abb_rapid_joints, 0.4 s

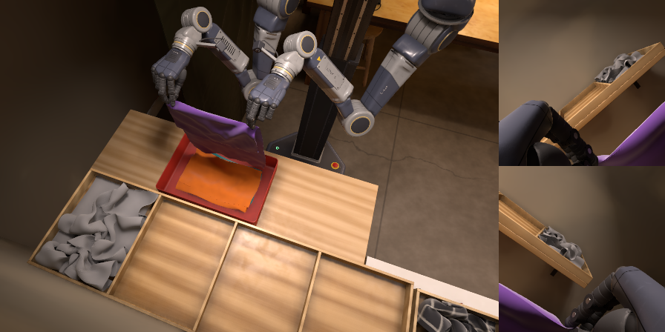R joints 24 25 32 124 37 -93 -33, 440 -410 412, 54 -6 -84, 84 -8 54, 0, tips 16 37 124, 24 47 125, 6 46 124, -10 43 56, -22 42 51. L joints -36 42 -36 101 -32 -92 45, 440 -165 421, 53 -12 -84, -81 20 -55, 0, tips 15 -40 124, 23 -43 123, 6 -49 125, -10 -43 56, -22 -41 51. Torso joints 711. Base. Camera 890 0 1092, -43 -17 -89, -34 94 -1
T_ROB_R: MoveAbsJ [24.1,25.4,31.7,124.1,36.6,-93.2,-32.8], vmax, fine, tool0;
T_ROB_R: g_MoveTo 0.0;
T_ROB_R: Set_thumb [15.9,37.3,124.2];
T_ROB_R: Set_index [24.4,47.2,124.7];
T_ROB_R: Set_middle [5.6,45.9,123.8];
T_ROB_R: Set_ring [-9.6,42.8,56.0];
T_ROB_R: Set_little [-21.8,41.8,50.6];
T_ROB_L: MoveAbsJ [-35.5,42.2,-36.4,101.3,-32.1,-92.1,44.8], vmax, fine, tool0;
T_ROB_L: g_MoveTo 0.0;
T_ROB_L: Set_thumb [14.6,-39.8,123.8];
T_ROB_L: Set_index [22.6,-43.3,123.2];
T_ROB_L: Set_middle [6.2,-49.1,125.3];
T_ROB_L: Set_ring [-9.6,-42.6,56.0];
T_ROB_L: Set_little [-21.5,-41.5,51.1];
Set_torso [711.2];
Set_base [0.0,0.0,0.0];

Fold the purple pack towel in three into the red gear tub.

T_ROB_R: MoveAbsJ [27.7,24.0,34.2,128.2,41.7,-97.9,-33.2], vmax, fine, tool0;
T_ROB_R: Set_thumb [21.1,79.8,98.8];
T_ROB_R: Set_index [15.4,26.4,113.8];
T_ROB_R: Set_middle [4.0,28.8,111.8];
T_ROB_R: Set_ring [-9.7,43.0,55.8];
T_ROB_R: Set_little [-21.4,41.4,51.0];
T_ROB_L: MoveAbsJ [-38.7,41.3,-37.7,104.8,-35.2,-97.1,45.2], vmax, fine, tool0;
T_ROB_L: Set_thumb [21.1,-80.1,98.9];
T_ROB_L: Set_index [16.4,-26.7,113.8];
T_ROB_L: Set_middle [3.4,-27.9,111.1];
T_ROB_L: Set_ring [-9.7,-42.8,55.9];
T_ROB_L: Set_little [-20.9,-40.6,51.8];
Set_base [0.1,-0.1,0.0];
